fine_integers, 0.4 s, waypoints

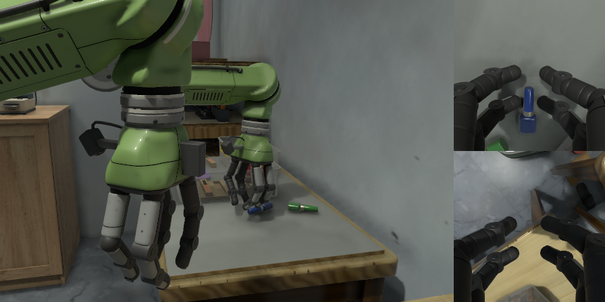R 389 -58 134, -1 0 -100, 17 99 0, 24, tips 18 -20 147, 18 20 147, -18 20 146, -18 -20 146. L 417 353 48, -7 -10 -99, -82 57 0, 18, tips 18 17 146, 18 -16 146, -18 -17 146, -18 17 146. Base. Camera 533 -370 337, -21 95 -23, 97 22 1
38923,-5809,13416,-2646,-31249,-1,2387,1842,-2011,14681,1842,1976,14651,-1842,1996,14633,-1842,-1996,14634,41661,35276,4837,14081,-26853,837,1782,1841,1735,14572,1842,-1647,14579,-1842,-1659,14579,-1842,1684,14575,0,0,0

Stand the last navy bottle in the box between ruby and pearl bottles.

38923,-5812,13416,-2646,-31250,-1,2434,1842,-2021,14679,1842,2017,14697,-1842,2031,14643,-1842,-2031,14644,41606,35231,2698,14018,-26854,828,1855,1841,1751,14692,1842,-1799,14659,-1842,-1738,14689,-1842,1763,14685,8,3,-1
